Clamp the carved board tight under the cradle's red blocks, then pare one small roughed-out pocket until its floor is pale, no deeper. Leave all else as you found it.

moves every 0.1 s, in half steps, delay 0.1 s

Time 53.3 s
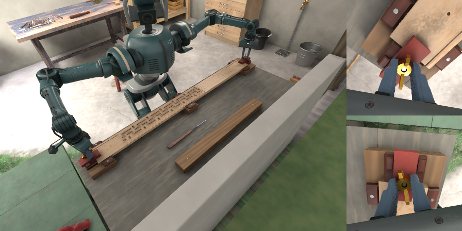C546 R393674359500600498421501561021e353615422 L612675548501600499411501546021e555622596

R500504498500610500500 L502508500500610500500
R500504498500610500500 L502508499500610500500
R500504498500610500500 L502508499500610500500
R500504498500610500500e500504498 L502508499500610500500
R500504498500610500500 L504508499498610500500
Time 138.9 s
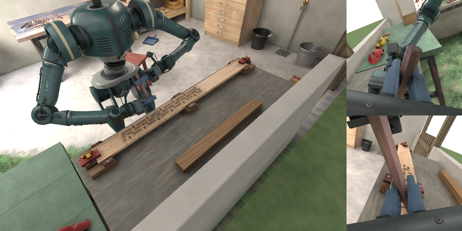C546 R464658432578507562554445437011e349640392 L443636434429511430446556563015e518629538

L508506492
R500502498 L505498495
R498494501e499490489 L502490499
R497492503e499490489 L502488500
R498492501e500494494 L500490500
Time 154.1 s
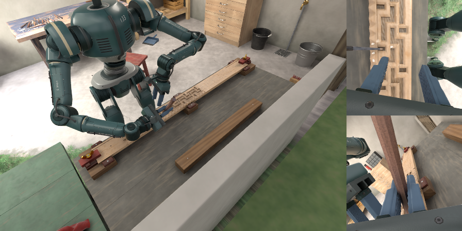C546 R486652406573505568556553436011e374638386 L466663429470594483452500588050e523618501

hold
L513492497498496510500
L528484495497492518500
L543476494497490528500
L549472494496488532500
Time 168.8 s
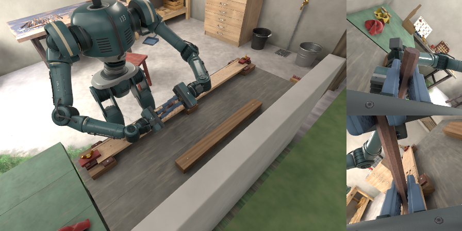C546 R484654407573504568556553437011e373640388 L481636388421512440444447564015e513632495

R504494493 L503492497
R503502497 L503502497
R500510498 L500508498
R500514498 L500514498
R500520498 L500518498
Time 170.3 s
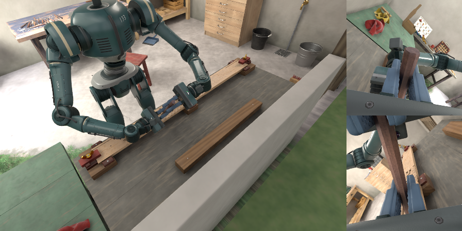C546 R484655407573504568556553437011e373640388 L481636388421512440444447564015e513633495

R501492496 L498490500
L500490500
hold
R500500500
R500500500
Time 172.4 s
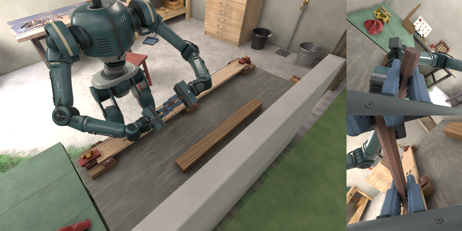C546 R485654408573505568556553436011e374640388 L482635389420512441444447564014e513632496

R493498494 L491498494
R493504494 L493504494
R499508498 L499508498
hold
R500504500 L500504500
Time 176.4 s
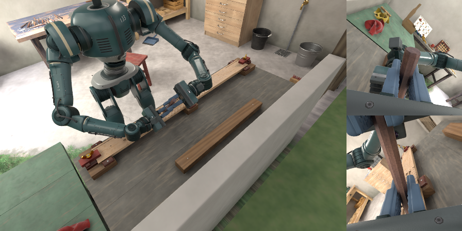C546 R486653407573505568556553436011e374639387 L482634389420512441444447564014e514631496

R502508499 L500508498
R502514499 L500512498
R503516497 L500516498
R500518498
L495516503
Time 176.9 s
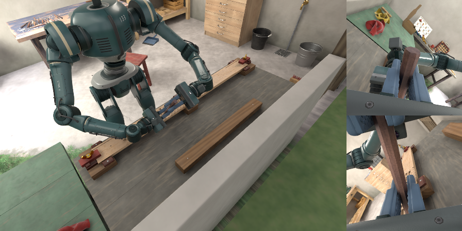C546 R486654407573504568556553437011e375639388 L483635388421512440444447564014e513631494

R495516503 L492514506
R494516507 L489514510
R492516508 L489514512
R495514505 L489512510
hold
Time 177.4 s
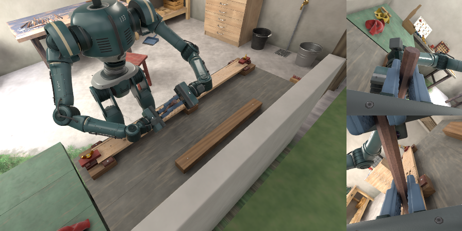C546 R485654408573504568556554437011e374640388 L483636389421512440444447564015e513632495

L495510505
R498504500 L495502503
R501492496 L498490500
R503490495 L500488498
R506494493 L503492497
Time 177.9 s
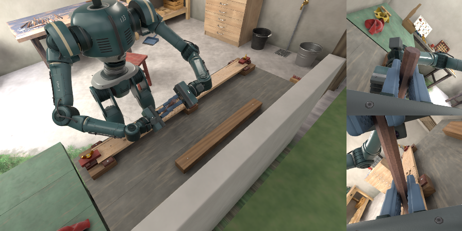C546 R485654408573505568556553436011e374640388 L482635389420512441444447564014e513632496

R503504497 L502502499
R502510499 L500508498
R500514498 L500514498
R500518498 L500518498
R500518498
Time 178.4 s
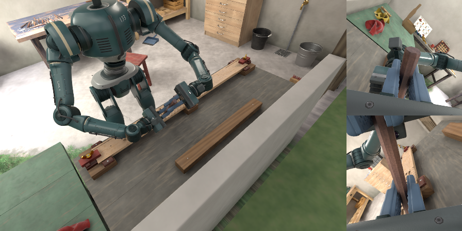C546 R486654407573505568556553436011e375639388 L483635388420512441444447564014e513631495

hold
R495516503 L492514506
R494516507 L489514510
R492516508 L489514512
R495514505 L489512510
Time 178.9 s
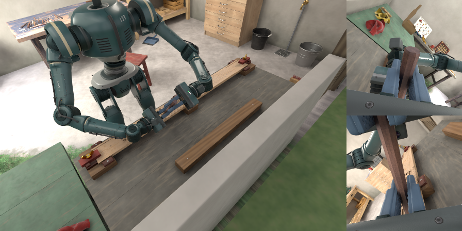C546 R486655407573504568556554437011e375640388 L483636389421512440444446564015e513632495

R498514501
R498510500 L495508505
R500502498 L495498503
R501492496 L498490500
R503490497 L498488500
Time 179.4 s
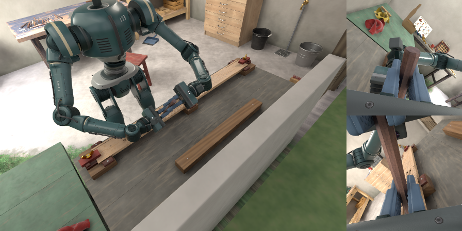C546 R485655408573505568556553436011e374640388 L482636390420512441444447564014e513632496

R503492497 L500490500
hold
R500498500
hold
hold
R495500497 L494500499
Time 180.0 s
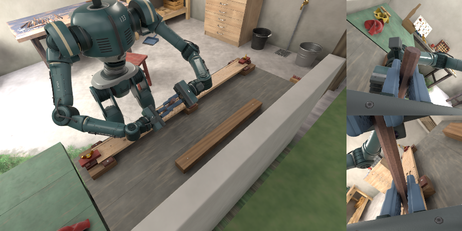C546 R485653407573505568556553436011e374639388 L482634389420512441444448564014e514632496

R491502496 L491500496
R493506496 L493504496
R499508498 L496508499
R500508500 L500508500
hold
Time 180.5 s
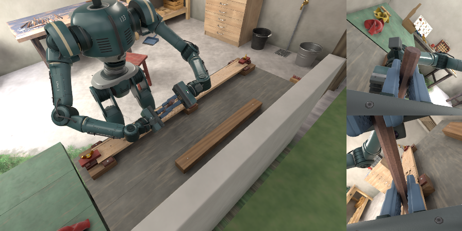C546 R484654407573505568556553436011e373640388 L481635389420512441444447564014e513632495

hold
hold
hold
R500498500 L500498502
R500494500 L500494502
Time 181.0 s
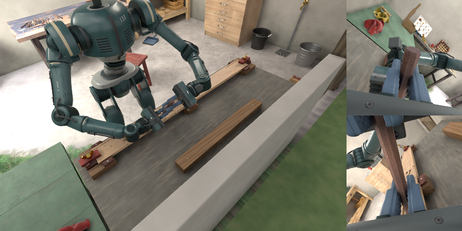C546 R484654407573505568556553436011e373640388 L481635389420512441444447564014e513632495

R503494503 L503492505
R507498506 L506496508
R507504506 L505504505
R504508501 L501508502
R500506500 L500506500
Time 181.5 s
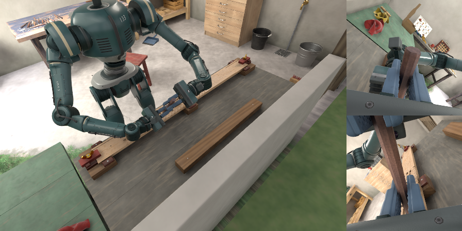C546 R485654408573505568556553436011e373640388 L482635390420512441444447564014e514632496

hold
hold
hold
hold
R500498500 L500498500
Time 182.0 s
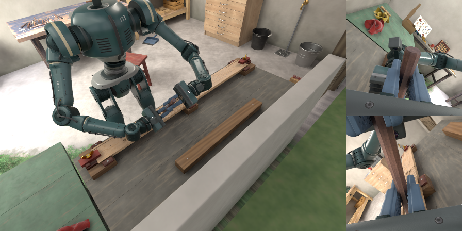C546 R485654408573505568556553436011e374640388 L482635390420512441444447564014e513632496

R500494498 L500494500
R503494497 L500494498
L503496497
R503504497 L503504497
R502508499 L500508498
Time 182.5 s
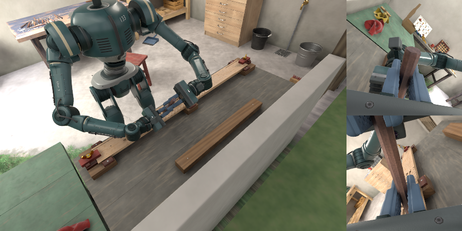C546 R486653407573505568556553436011e374640388 L482634389420512441444447564014e514632496

L500506500
R500502500
hold
hold
hold
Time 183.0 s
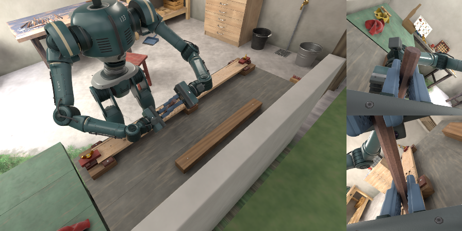C546 R486654407573505568556553436011e374640388 L483635389420512441444447564014e513632495

R500498500 L500498500
R500494500e498492493 L498494500
L498492501
L500496502
R500506500 L500506500
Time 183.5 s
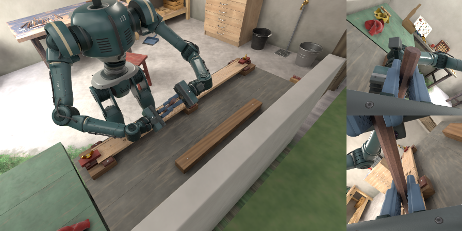C546 R486653407573505568556553436011e374639387 L482634389420512441444448564014e513632495

R500512498 L500512500
R502516499 L500516498
R502518499 L500516498
L498516500
L495514503
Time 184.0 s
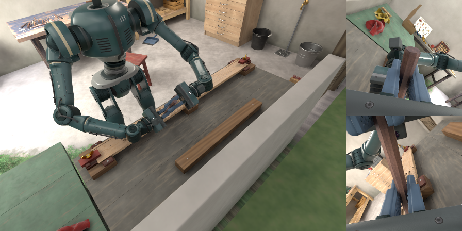C546 R486654407573504568556553437011e375639388 L483636388420512440444447564014e513632494

R497516503 L492512506
R495516505 L492512508
R495516505 L490514508
R495514503 L490512508
hold
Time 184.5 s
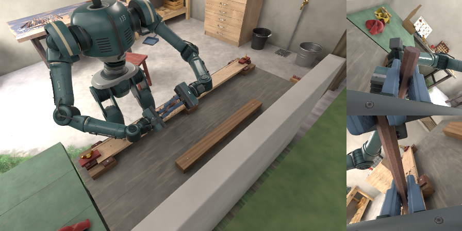C546 R486655407573504568556553437011e375640388 L483636389421512440444447564015e513632495

R498512501 L493510504
R498504501 L495500505
R498494500 L495490503
R500490500 L498488501
L500490500
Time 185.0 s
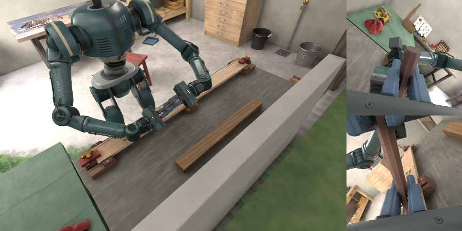C546 R485654408573505568556553436011e374640388 L482635389420512441444447564014e513632496

R500496500 L500496500
hold
hold
hold
R497502495 L497500495
R496504491 L494502492
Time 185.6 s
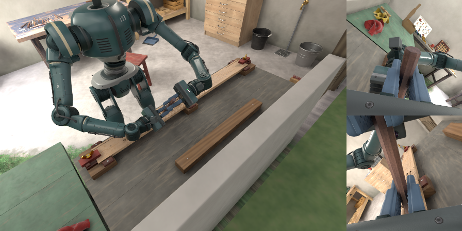C546 R485653408573505568556553436011e373639387 L482634389420512441444447564014e513632496

R496508491 L496506493
R499512496 L499512498
R503516497 L500514498
R503518497 L500516498
R500518498 L498516500
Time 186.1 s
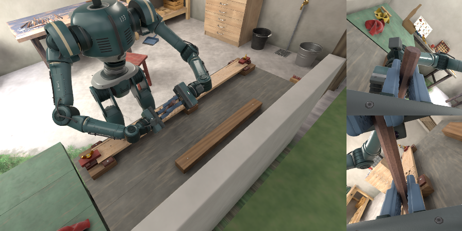C546 R485654406573505568556553437011e374639388 L482635388420512441444447564014e512632494

hold
R497516503 L494512507
R495516505 L492512508
R494516507 L489512510e503502511
R495514503
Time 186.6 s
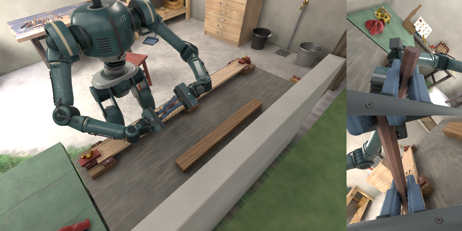C546 R485655407573504568556554437011e374640388 L482636388421512440444446564015e512633494

L492510506
R498512501 L495510505
R498502500 L495500505
R498494500 L495490503
R500490498 L498488501
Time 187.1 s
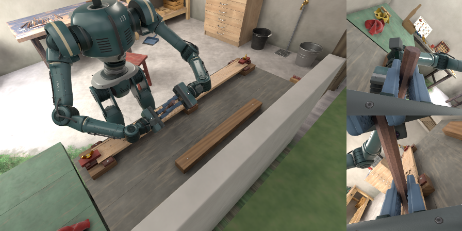C546 R484655407573505568556553436011e373640388 L481636388420512441444447564014e513632495

R500490498 L500490500
hold
hold
L500500502
hold
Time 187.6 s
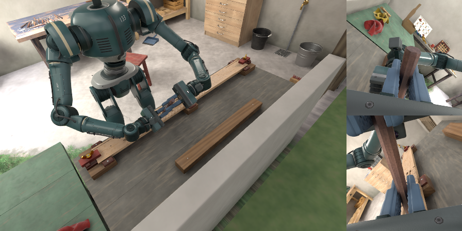C546 R484653407573505568556553436011e373639387 L481634388420512441444447564014e513631495

L500500502500500500536
L500500500
hold
hold
hold
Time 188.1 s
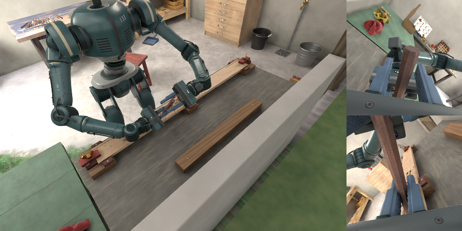C546 R484653407573505568556553436011e373639387 L481634388420512441444448564041e513631495

hold
L503500503
L526496519
L552492538
R500500500500500502500 L568490548
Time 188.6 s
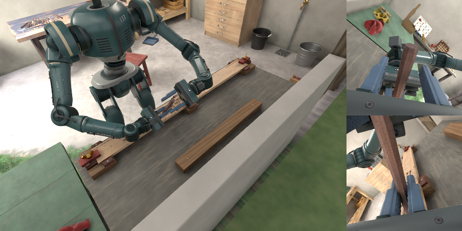C546 R484653407573505568556553436011e373639387 L485633391420512441444447564050e514631496

L562492549500502500500
R503492495 L535494540497508495500
R506482491 L508496533495514488500
R509474490497500497500 L491496537492520482500
R506474491493500494500 L485498544491524477500
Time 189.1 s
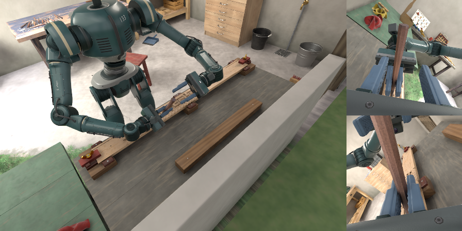C546 R485651406573506568556553436011e373638387 L494631402417515446446452569050e518629504

R505482495485500486500 L486498548489526477500
R502492499476500479500 L486496548489526477500e515478512
R500500502473500477500 L488496547490526475500
R498498501473502475500e491504502 L488496548490526475500
R497500503473500475500 L488498548489526477500
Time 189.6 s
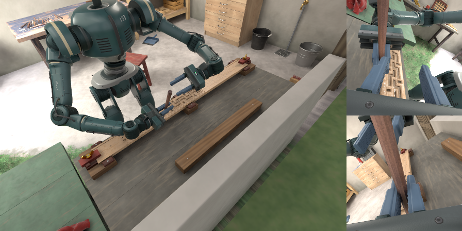C546 R486647405574506567562531428011e374638386 L490631415412531464455471584050e522624507

R497500503473500477500 L488498547489526477500
R497500503473500477500 L490498547490526475500
R497500503473500475500 L490496547490528475500
R497500503473500475500 L490496547489526477500
R497502503473500477500 L490498547489526477500
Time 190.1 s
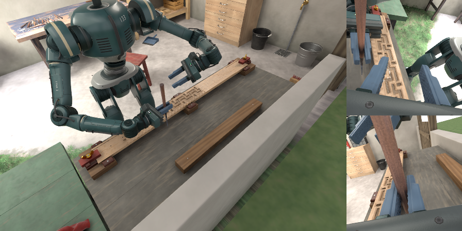C546 R485647406575506565566498424011e372640388 L487630427414548481472488595050e525619510

R497500503473500477500 L490498547489526477500
R497500505473500477500 L492498546490526475500
R497500505473500475500 L492496546490526475500
R497500505473500475500 L491496543490526475500
R497500505473500477500 L490498539489528477500
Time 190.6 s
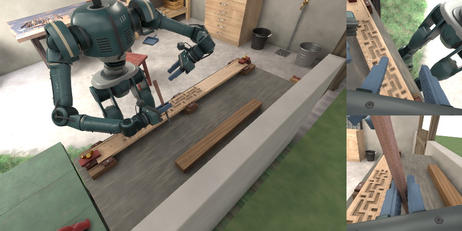C546 R484648407577506564561465429011e370643390 L485629440425566495494501600050e527615514

R497500505473500477500 L490500532489528477500
R497500503473500477500 L488500522489526477500
R497502505473500477500 L484502513492526475500
R497500503473502475500e492508506 L484502506490526475500
R495500503473500475500 L485502500489526477500
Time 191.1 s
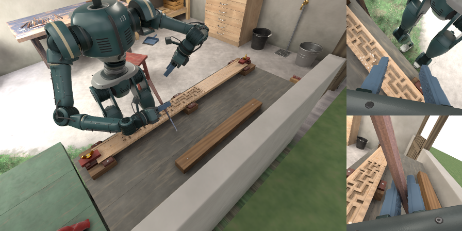C546 R483648408578505562550436442011e369645393 L481629446441581505519509598050e528612513

R495500505473500477500 L485504494489526477500e504472470
R497500505473500477500 L485506488490526475500e505460466
R497500505473500477500 L483506485490526475500e500470461
R497500503473500475500 L482506481489526477500e496472458
R497500505473500475500 L481504479489526477500e496464458
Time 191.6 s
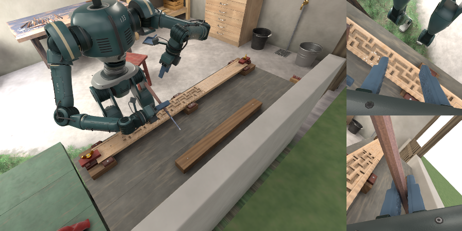C546 R482648409579503561534414461011e367648396 L477631443463592508544510589050e528605504

R497502505473500477500 L481504477489526477500e493466455
R497500505473500477500 L481506479490526475500e489470454
R497500503473502477500 L481506477490524475500e489464456
R495500505473502477500 L481504477489524477500e485464455
R495500505475500477500 L483504477489524477500e487464462
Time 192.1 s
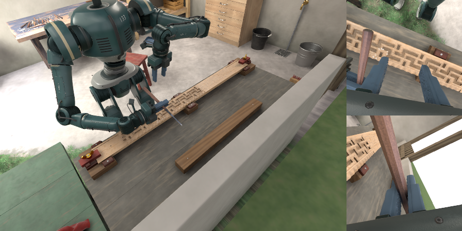C546 R481648410580501560513402485011e367650399 L472632437486599505566505575050e526596492

R497500503478500480500 L484502481490522481500e488466468
R500500502485500486500 L489502487493516486500e491474479
R500498502492500492500 L496500493e496486491
L499500498499502498500
R500502500
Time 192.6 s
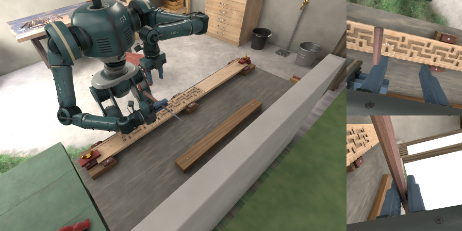C546 R481648411580499560500400500011e366652401 L469632433500600500576500565050e523589484

hold
L497500497
L482504483
L465510468
L457512460
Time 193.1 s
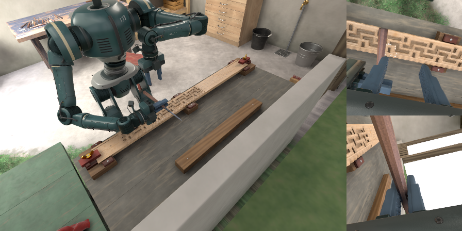C546 R481648411580500560500400500011e366652402 L467633431500600500576500565050e522589482

L458512462
L473508477
hold
hold
hold
